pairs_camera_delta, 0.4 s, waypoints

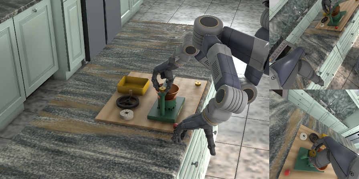R 116 -6 1746, 3 89 46, -83 -24 51, 25, tips 17 28 123, 23 68 125, 6 68 125, -9 40 58, -22 40 52. L 191 170 1326, 3 88 47, 73 30 -61, 96, tips 15 12 123, 21 -105 124, 4 -106 125, -13 -107 122, -28 -104 102. Base. Camera 1865, -3 -88 -47

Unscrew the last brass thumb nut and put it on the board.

R: position x=-1 y=+1 z=-1 rotation rx=+1.3 ry=+22.6 rz=+12.0 grip=-9 thumb thumb_x=-2 thumb_y=+7 thumb_z=-1 index index_x=+0 index_y=-6 index_z=+0 middle middle_x=+1 middle_y=-6 middle_z=-1 ring ring_x=-1 ring_y=+0 ring_z=+8 little little_x=+1 little_y=-1 little_z=+7 | L: position x=-1 y=+1 z=+0 rotation rx=+0.0 ry=+0.0 rz=+0.0 thumb thumb_x=+0 thumb_y=+0 thumb_z=+0 index index_x=+0 index_y=+0 index_z=+0 | base forward=+0 left=+0 turn_left=+0.0
